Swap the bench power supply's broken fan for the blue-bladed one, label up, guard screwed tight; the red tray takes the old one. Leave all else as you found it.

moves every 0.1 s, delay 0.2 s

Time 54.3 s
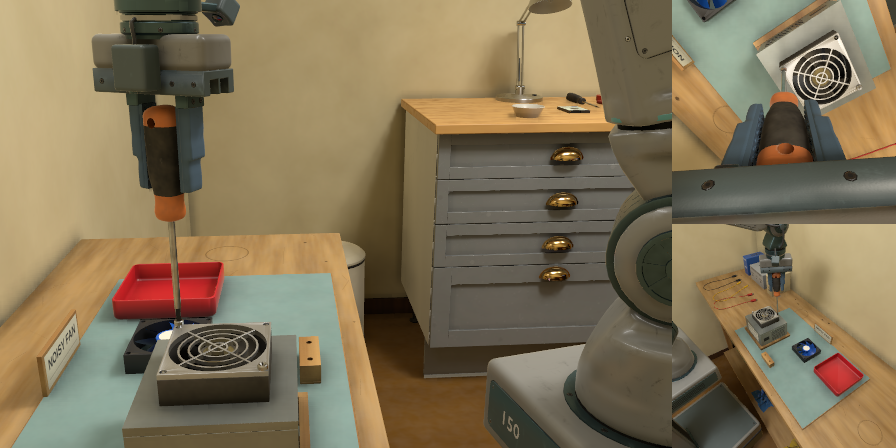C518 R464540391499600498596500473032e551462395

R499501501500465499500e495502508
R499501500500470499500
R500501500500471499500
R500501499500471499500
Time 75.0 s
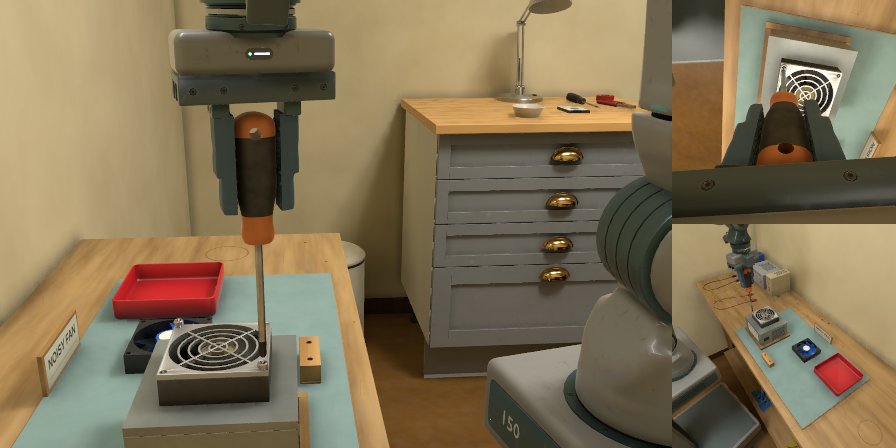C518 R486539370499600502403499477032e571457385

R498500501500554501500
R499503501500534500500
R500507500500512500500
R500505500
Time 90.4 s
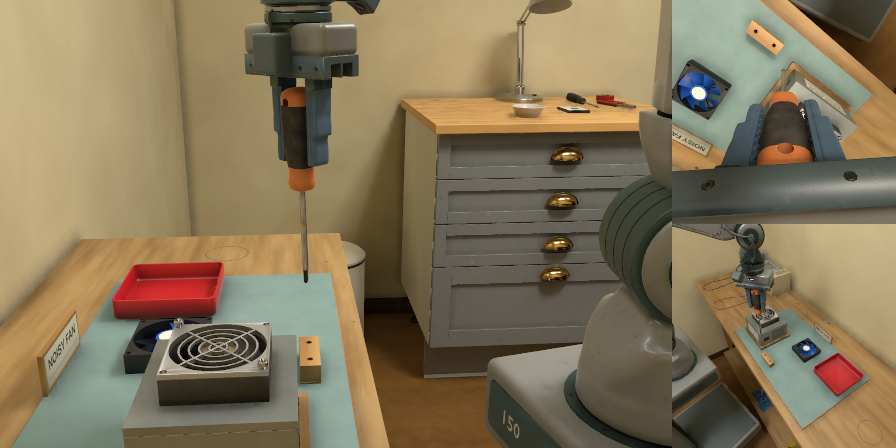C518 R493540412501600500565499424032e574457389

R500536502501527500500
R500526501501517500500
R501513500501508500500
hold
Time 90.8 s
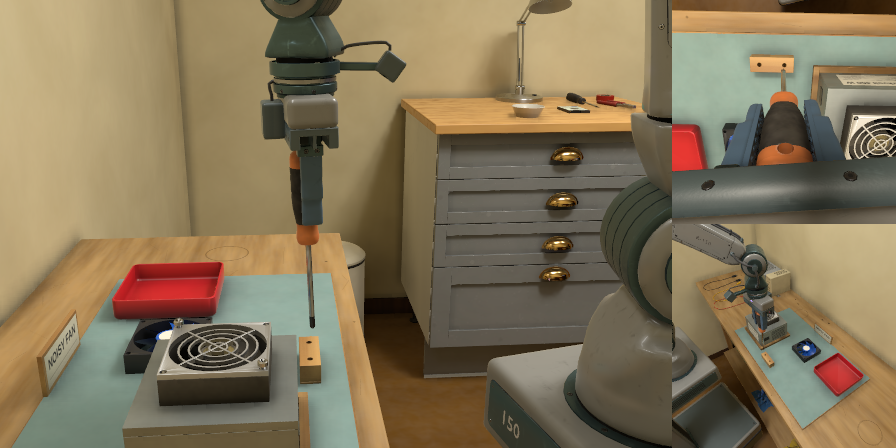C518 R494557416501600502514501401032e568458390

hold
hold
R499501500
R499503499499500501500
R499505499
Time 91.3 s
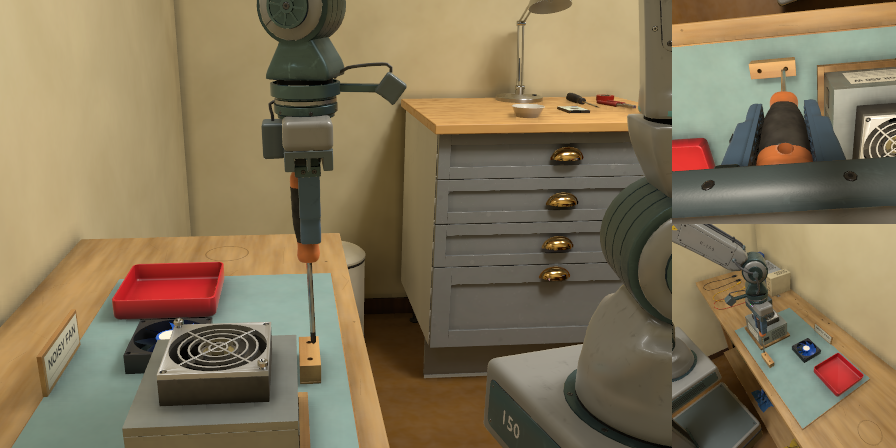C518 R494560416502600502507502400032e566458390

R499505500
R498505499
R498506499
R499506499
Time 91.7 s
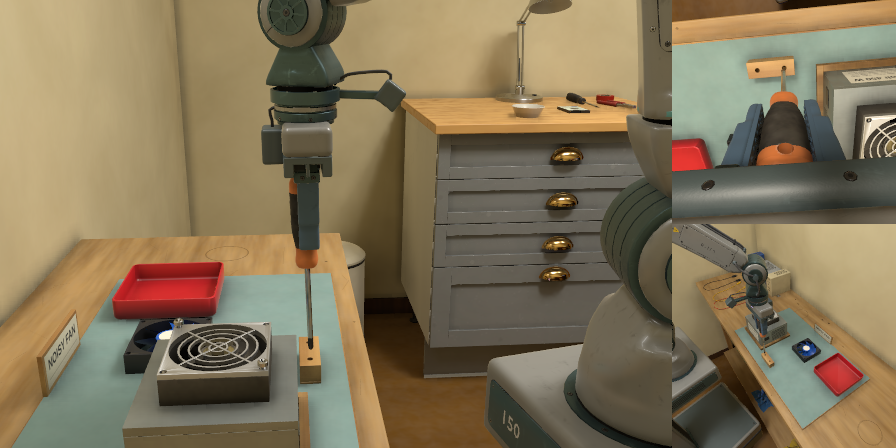C518 R493562416501600502507501400032e565458390

R500505500
R501504500
R501505501
R500505501
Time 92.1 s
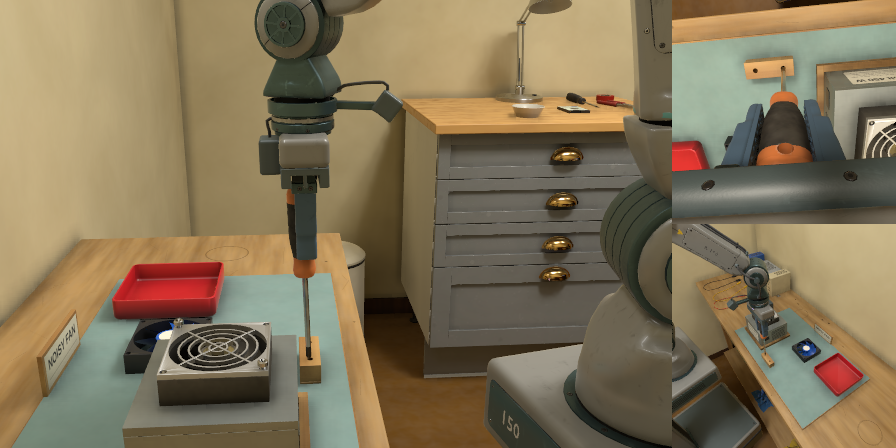C518 R493564416501600501507501400032e563458390

R500505501500501499500
R501505501
R501506501
R501506501
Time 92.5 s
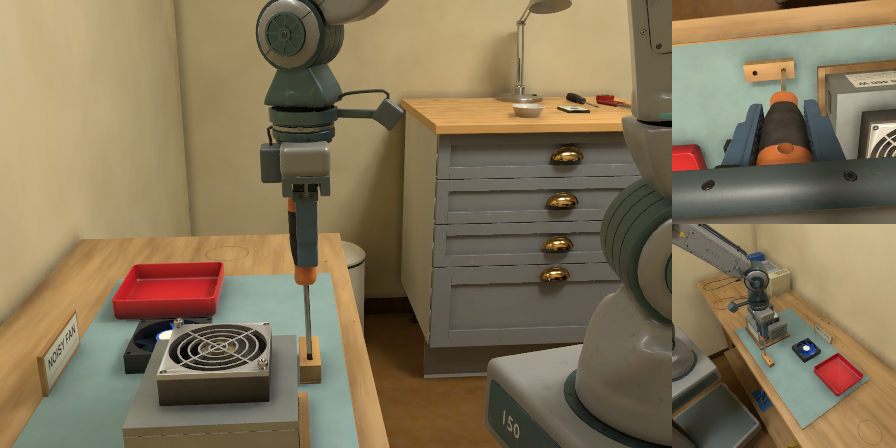C518 R493567416501600501507501400032e562459391

R500506501
R500505501499500500500
R500505501
hold
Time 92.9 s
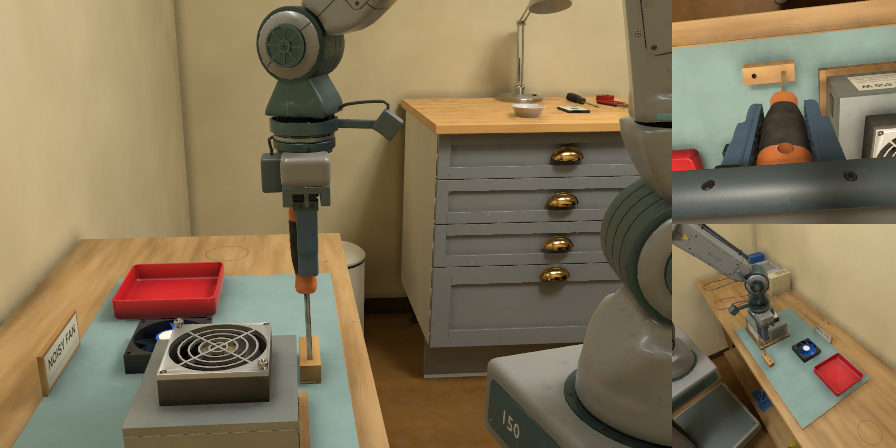C518 R493569416501600501507501400032e560459391

R500500500
hold
hold
hold
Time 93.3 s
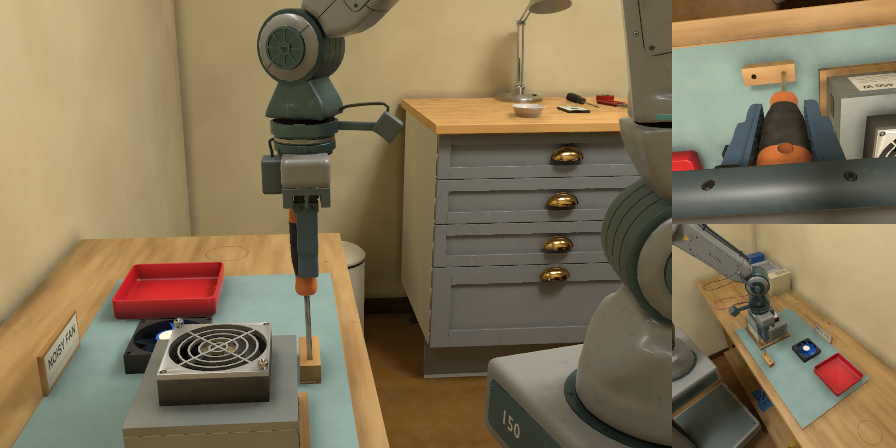C518 R493570416501600500507500400032e560459391

hold
hold
R500500500501500500520
hold
hold
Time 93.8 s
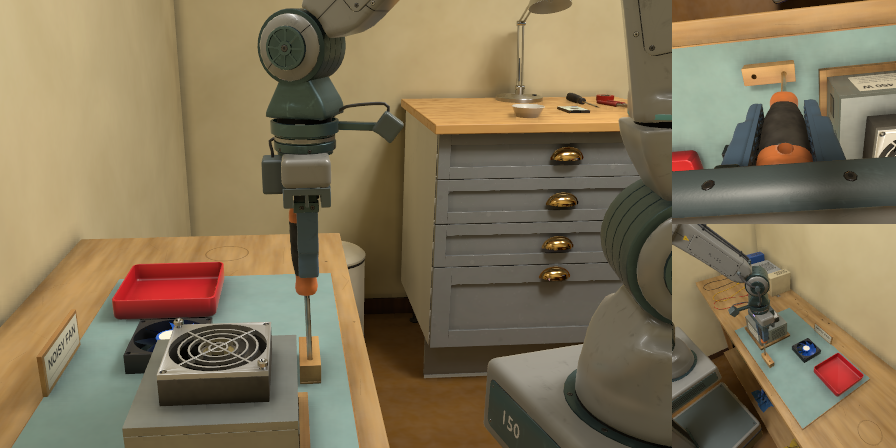C518 R493570416501600500507500400032e560459391

hold
R497499500500500500540
R486495499500500500540
R474492496500500500528
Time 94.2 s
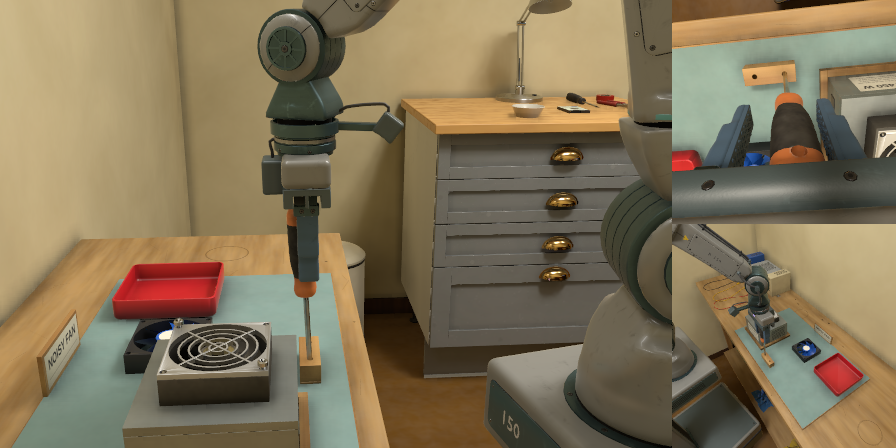C518 R493570416501600501507501400066e560459391

R464489486499500501500
R462488473
R473492456
R486498444
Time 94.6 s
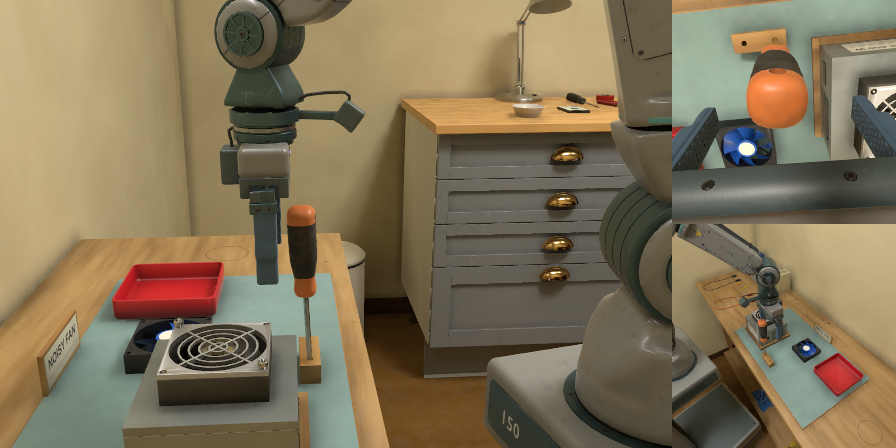C518 R483567414500600500507500400110e554460391

R493504440
R494511446
R496524465
R499534483
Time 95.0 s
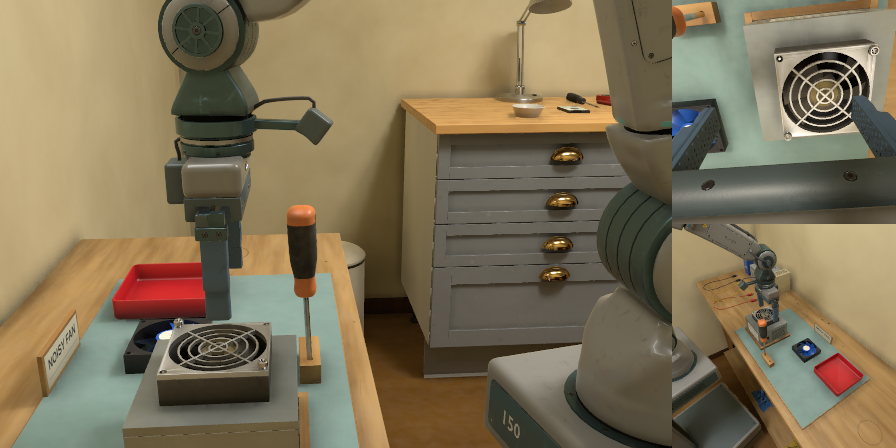C518 R475566388500600500507500400110e551461386

R500531495
R499521499
R500510500
hold
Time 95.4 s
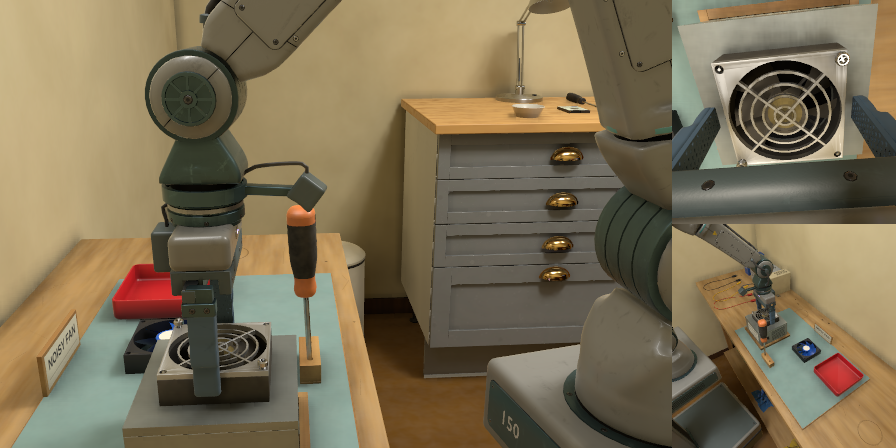C518 R474578381500600500507500400110e544464383

hold
hold
R501499500501499500500
R502498500501498500476
hold
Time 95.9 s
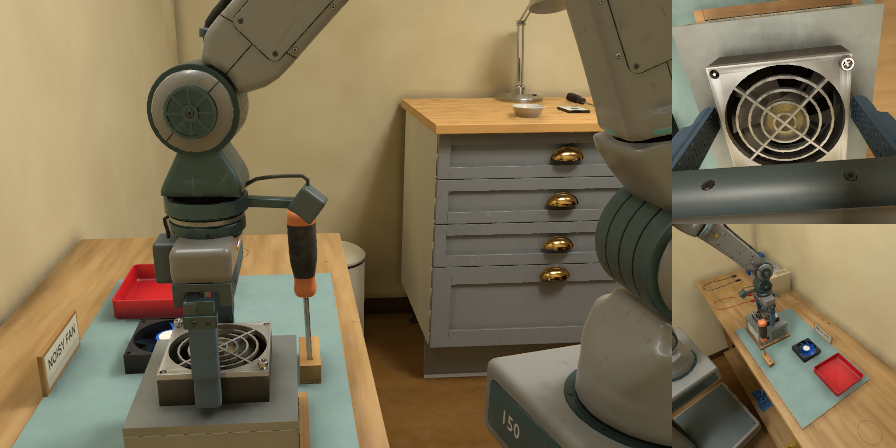C518 R474580381500600499507499400110e542464383

hold
hold
R500499500
R500497500
R500494500500500501490
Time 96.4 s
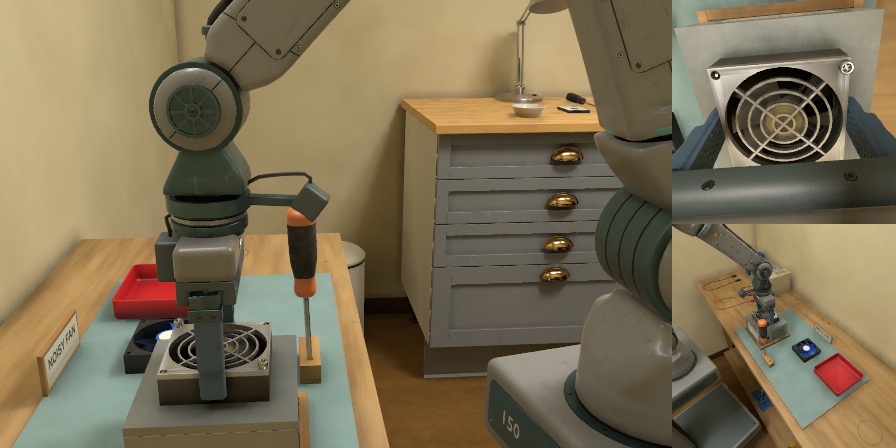C518 R475579381500600500508500400092e543464383

R500492500
R500492500
R500495500
hold
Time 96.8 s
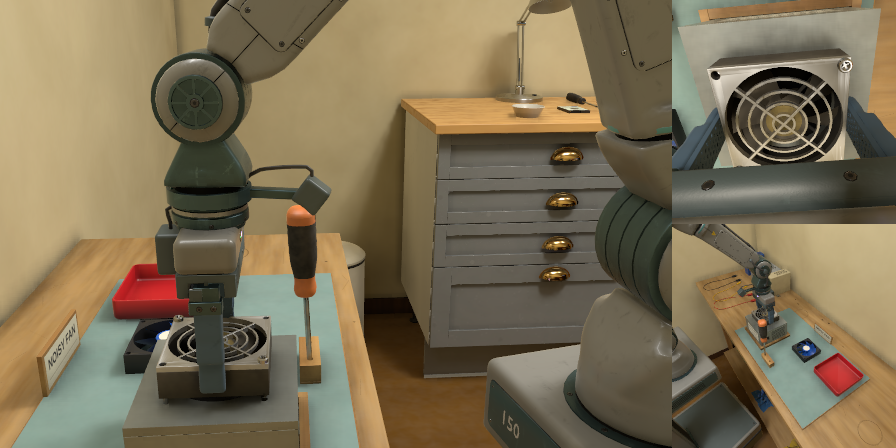C518 R475578381499600500508500400092e545463383

R500499500
hold
R500498500
R500494500
R500489500
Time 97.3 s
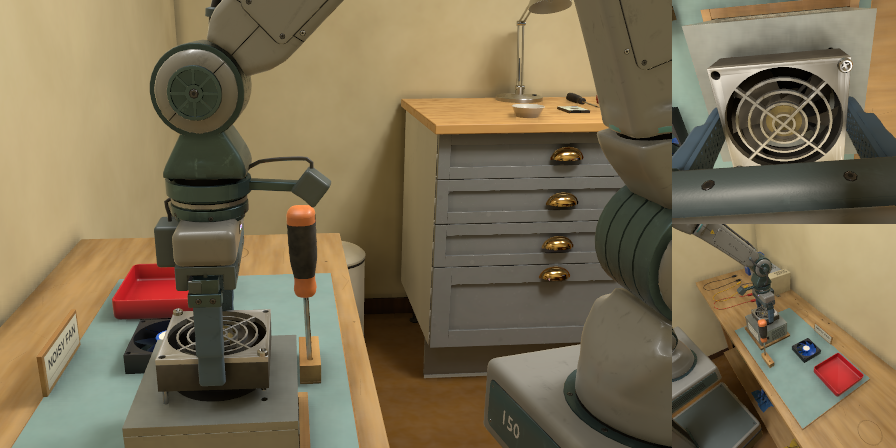C518 R475576381499600500508500400091e545463383

R501484500
R500481501
R497482508
R493486518
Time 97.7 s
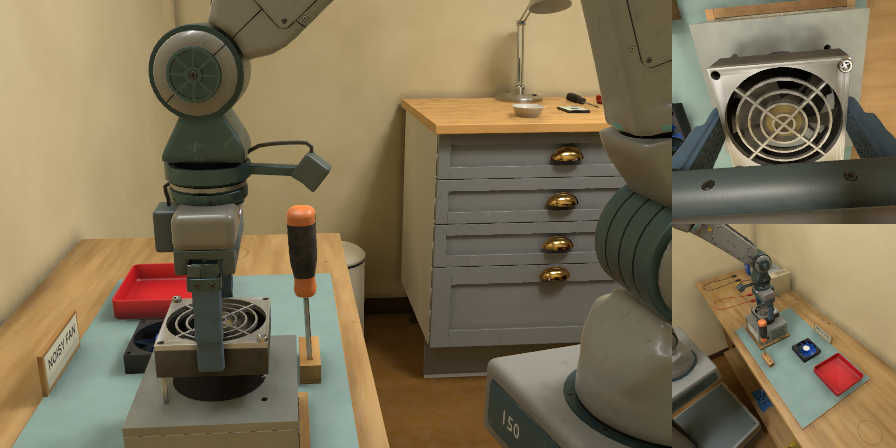C518 R475572381499600500508500400091e548462383

R488491532
R483494544
R480498553
R479501558500501500500
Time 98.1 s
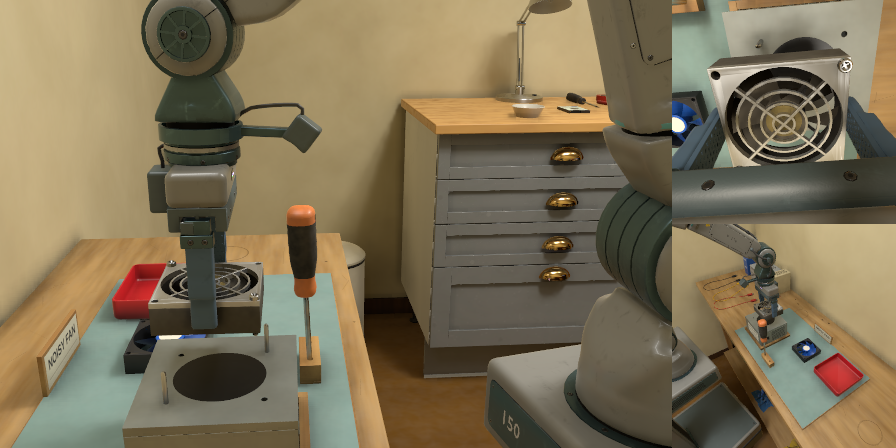C518 R472565388499600500508500400091e549462385

R478506559
R477512559
R478517558
R478520557
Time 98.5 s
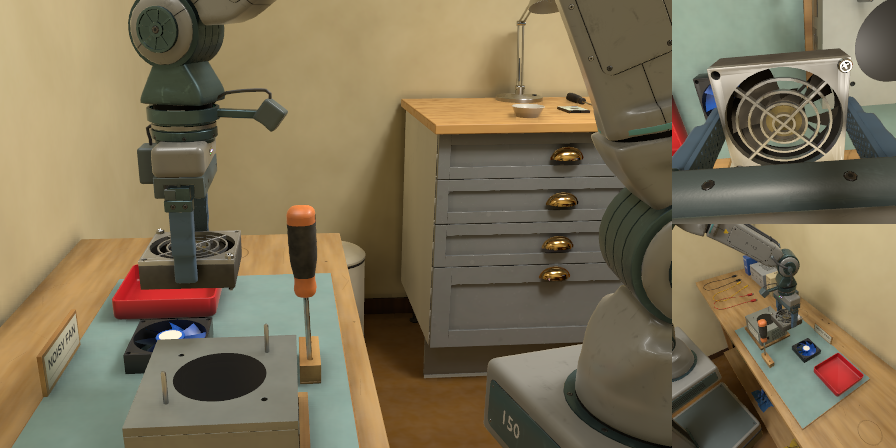C518 R464565410499600500508500400091e538466392

R478522556
R479524556
R479526555
R479527553
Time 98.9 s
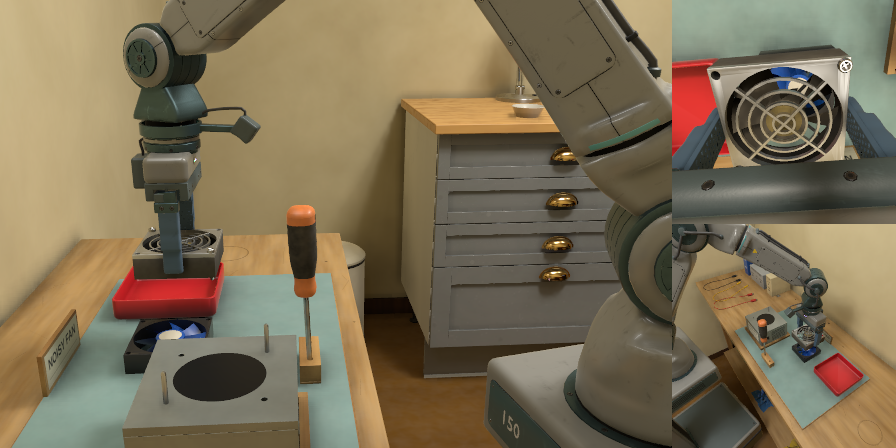C518 R453575438500600500508500400091e524476403

R481525548501500500500
R484521541
R487515531
R491510521
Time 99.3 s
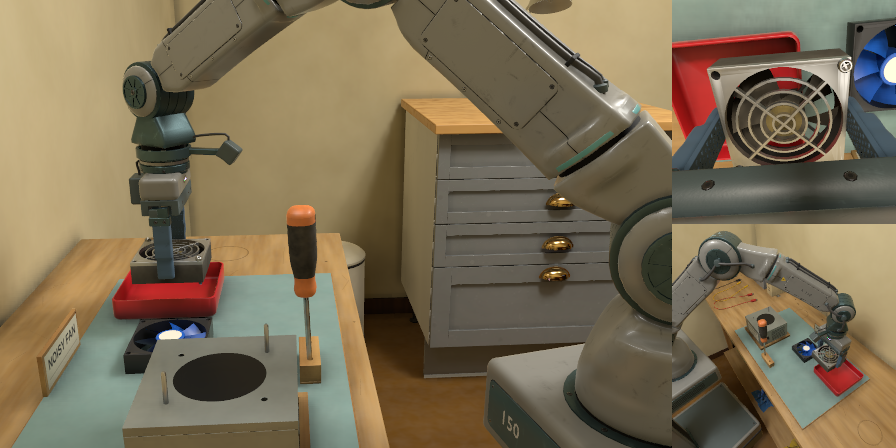C518 R444586461500600500507500400091e512491417

R495505510
hold
R500499500
hold
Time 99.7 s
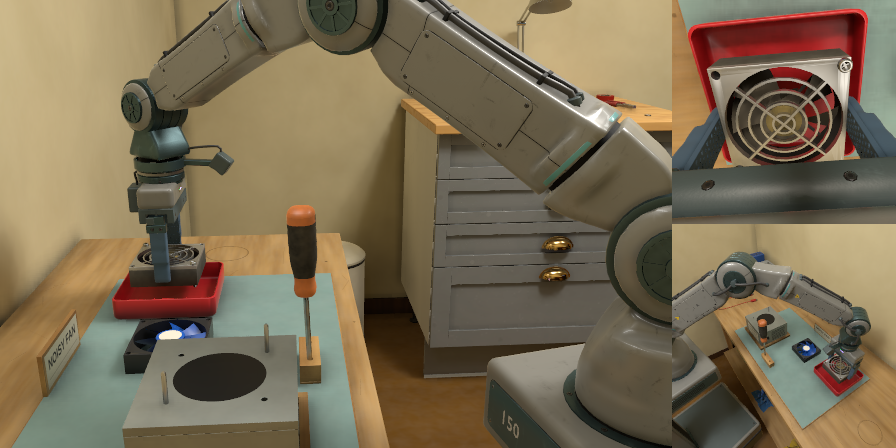C518 R440591471500600500507500400091e507500423

hold
R500502500
R500504500
R500505500
R501505499
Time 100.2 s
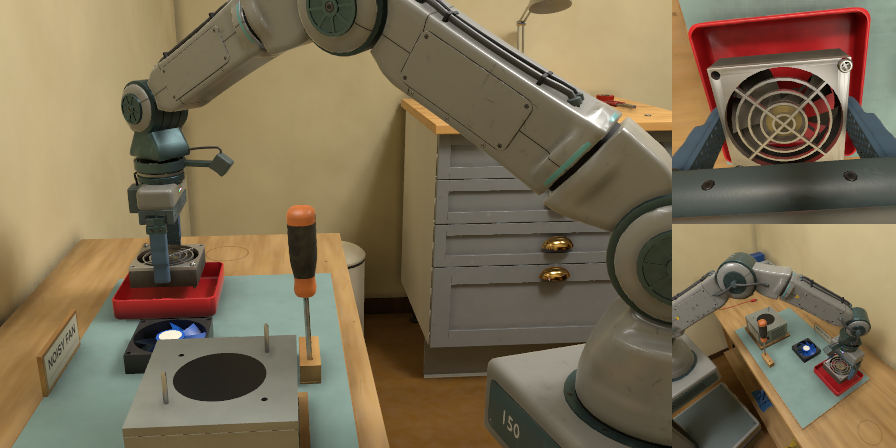C518 R440592471500600500507500400091e507500423

R501505499
R500505500
R500506500
R500505500
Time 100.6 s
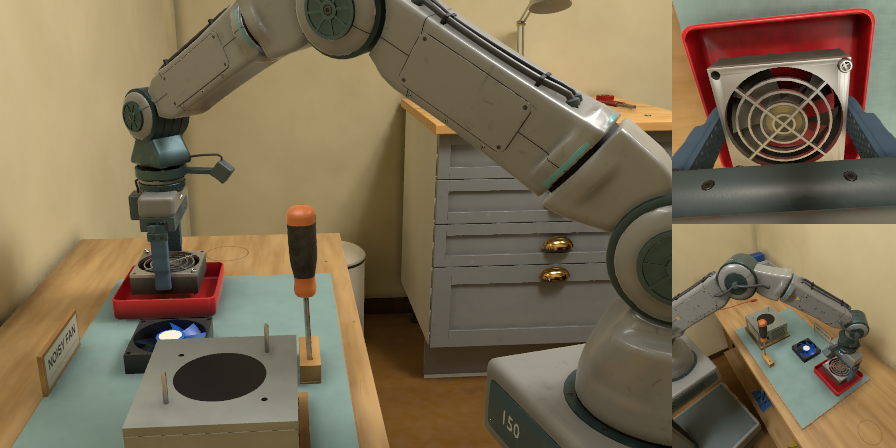C518 R440594471499600500507500400091e507501424

R500505500
R500505500
R500505500
R501505500
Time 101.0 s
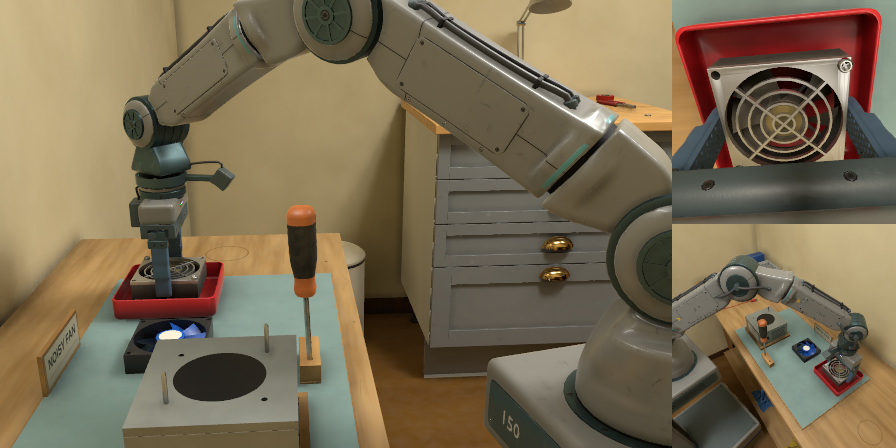C518 R440597471500600500507500400091e506502424

R501505500
R500505500
R500505500
R500505500
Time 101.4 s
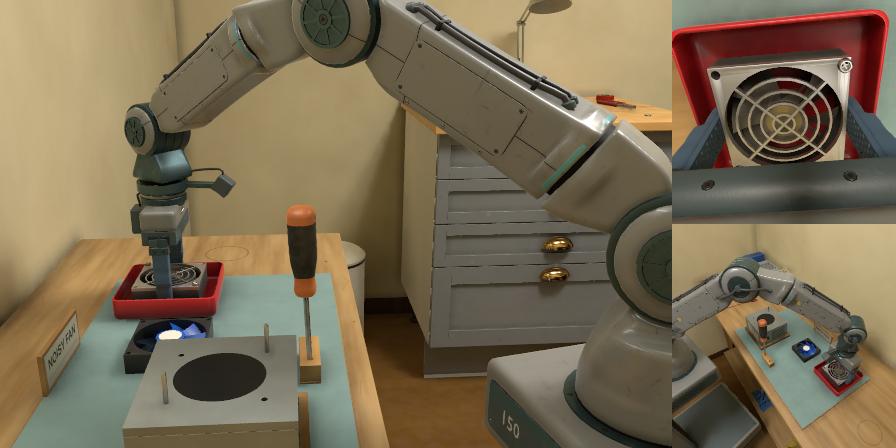C518 R440599471500600500507500400091e506503424

R500499500
hold
hold
hold
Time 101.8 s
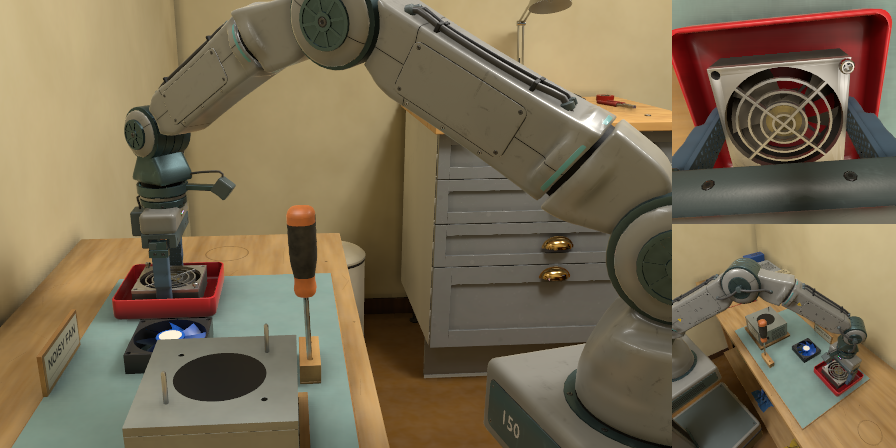C518 R440600471500600500507500400091e505504425

hold
hold
R500500500500500500510
R500500500500500500508
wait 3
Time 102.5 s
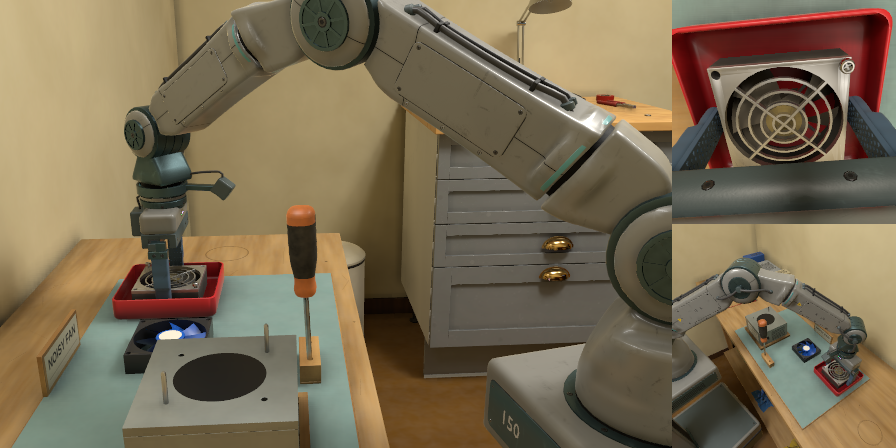C518 R440600471500600500507500400100e505504425

R500495499
R500489499
R501483500
R501481499500500500510
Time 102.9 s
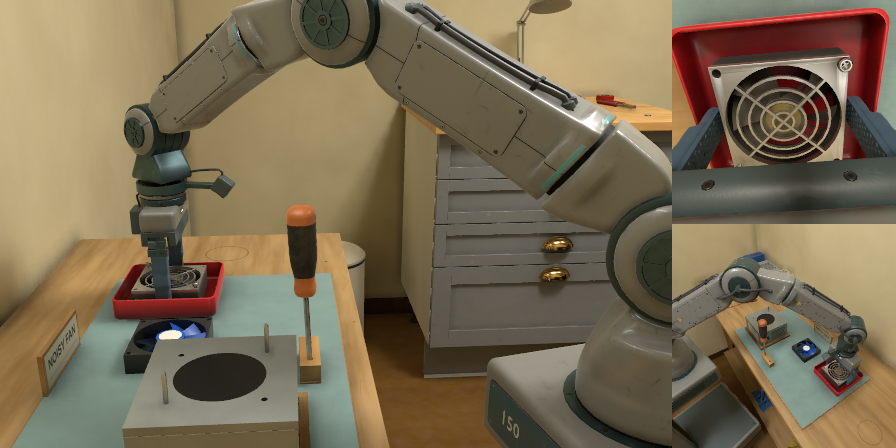C518 R440599471499600500507500400099e506503424

R502481492
R504484482
R507489468
R510495456
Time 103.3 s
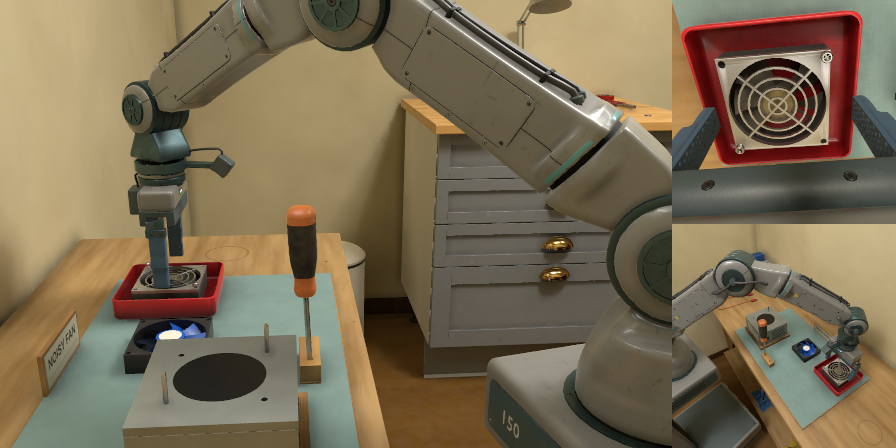C518 R441591469499600500507500400109e508499423

R512500448
R513503446
R512505450
R510506457
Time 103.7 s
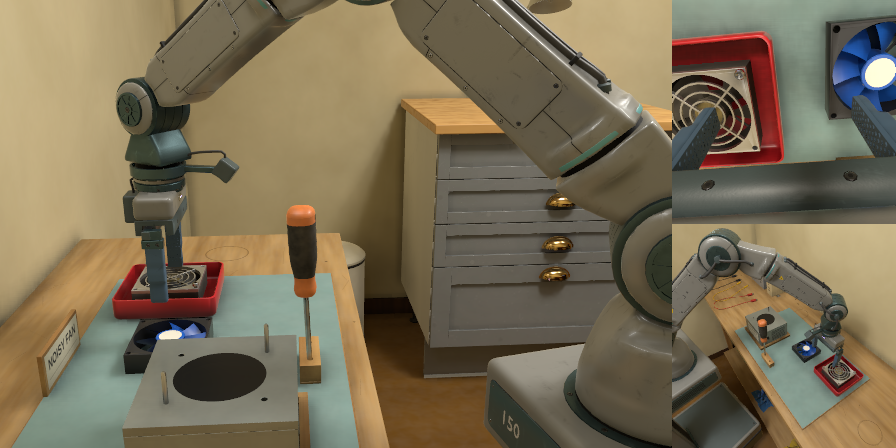C518 R444589452499600501507501400109e512489412

R508506468
R506505477
R503503488
hold
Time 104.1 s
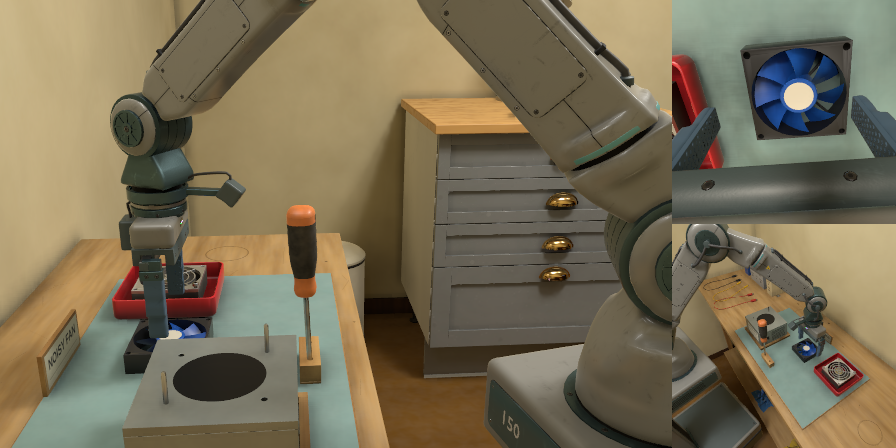C518 R449592432499600501508501400109e516482403

R499500500499501500500
hold
hold
R501506500500499500500
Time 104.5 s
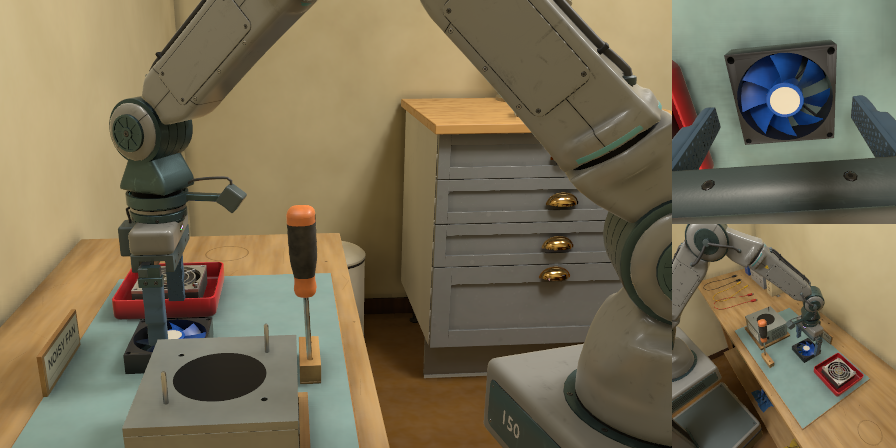C518 R450592430499600500507500400109e516482402

R501513500
R500517500
R500517500
R500513500
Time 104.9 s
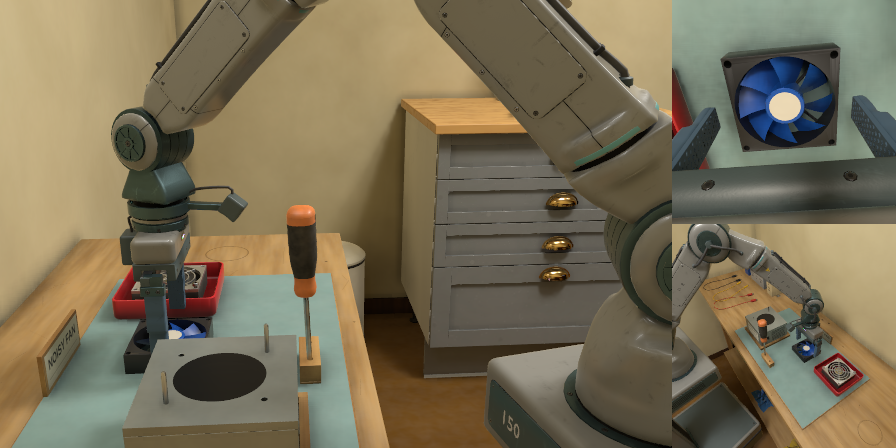C518 R450596430500600500507500400109e515483402

R500509500500500499476
hold
R500501500
hold
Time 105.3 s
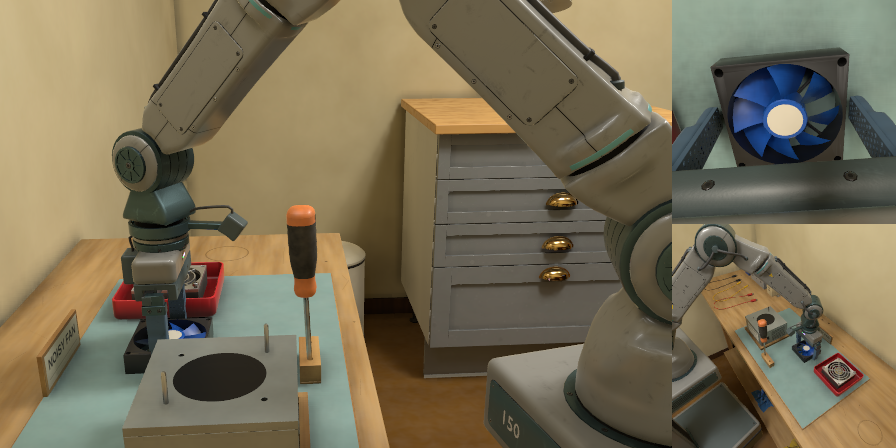C518 R450601430500600500507500400092e512486403

R500499500
R500494500
R501487499501500501490
R503477494
R506468488500500500500
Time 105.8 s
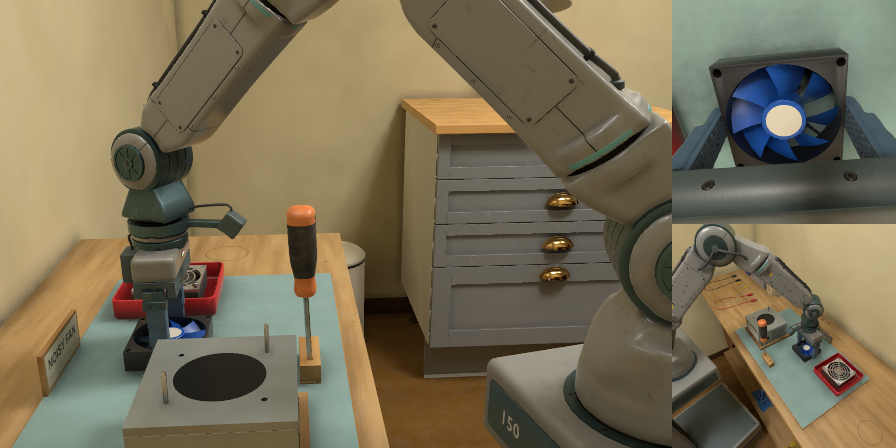C518 R450600430500600500507500400092e512485403

R509456482
R512447476
R518448466
R523457456
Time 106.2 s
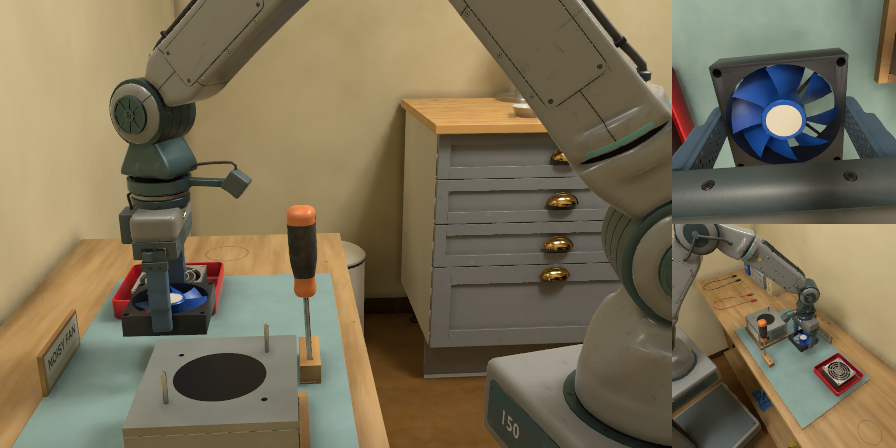C518 R452587426500600500507500400091e520478398

R527475446
R530491439
R529501441
R526504448
